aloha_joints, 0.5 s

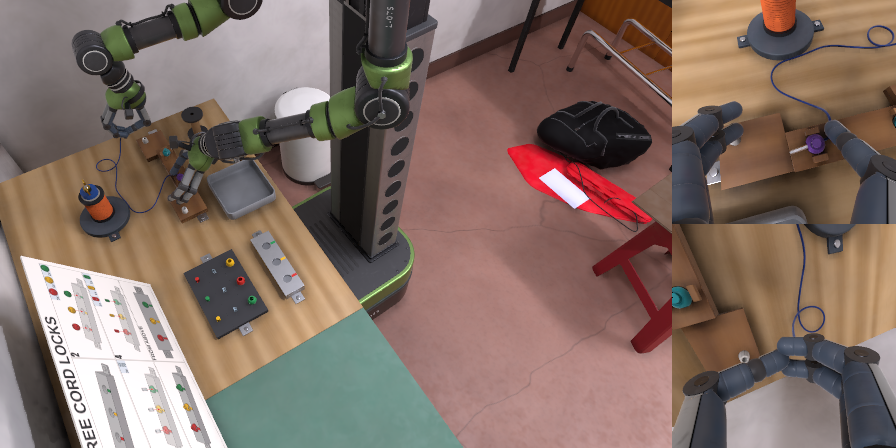R joints 9 0 87 4 -107 2, 471 -264 79, 35 0 -94, 92 -19 34, 0, tips 0 -4 129, 12 3 131, -12 4 132. L joints -40 -9 80 48 -30 56, 432 -70 50, 69 -18 -70, -35 -93 -11, 80, tips 0 49 145, 12 -48 146, -12 -48 146. Torso joints 799. Base. Camera 567 781 1018, -33 -45 -83, -81 58 0
[-0.693, -0.157, 1.389, 0.836, -0.532, 0.980, 0.63, 0.000, 0.049, 0.145, 0.012, -0.048, 0.146, -0.012, -0.048, 0.146, 0.150, 0.006, 1.518, 0.077, -1.866, 0.029, 0.00, 0.000, -0.004, 0.129, 0.012, 0.003, 0.131, -0.012, 0.004, 0.132, 0.799, 0.000, 0.000, 0.000]

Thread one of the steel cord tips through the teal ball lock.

[-0.695, -0.156, 1.389, 0.822, -0.532, 0.991, 0.64, 0.000, 0.049, 0.146, 0.012, -0.048, 0.146, -0.012, -0.047, 0.146, 0.241, -0.092, 1.600, 0.456, -1.719, 0.614, 0.00, 0.000, -0.001, 0.127, 0.012, 0.000, 0.129, -0.012, 0.001, 0.130, 0.799, 0.000, 0.000, 0.000]
